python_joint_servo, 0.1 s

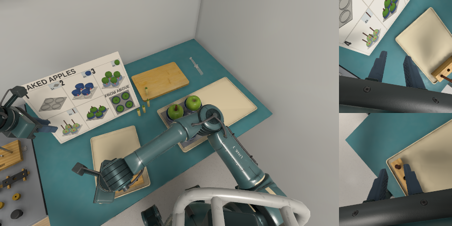R joints 107 -10 -79 94 -90 73 40, 311 228 169, 17 45 -87, 92 -38 -2, 31. L joints 120 50 -98 66 -65 95 -37, 550 331 249, 21 -31 -93, -84 -55 0, 32. Torso joints 246. Base. Camera 161 54 774, 46 -21 -86, -39 -92 2
right.servo_j([1.859, -0.169, -1.380, 1.634, -1.579, 1.280, 0.700])
right.gripper.move(0.031)
left.servo_j([2.095, 0.879, -1.702, 1.146, -1.128, 1.654, -0.651])
left.gripper.move(0.032)
torso.move(0.246)
base.move(0.000, 0.000, 0.000)

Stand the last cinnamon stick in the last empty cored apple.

right.servo_j([1.819, -0.190, -1.437, 1.635, -1.638, 1.231, 0.718])
left.servo_j([2.095, 0.879, -1.702, 1.147, -1.129, 1.654, -0.650])
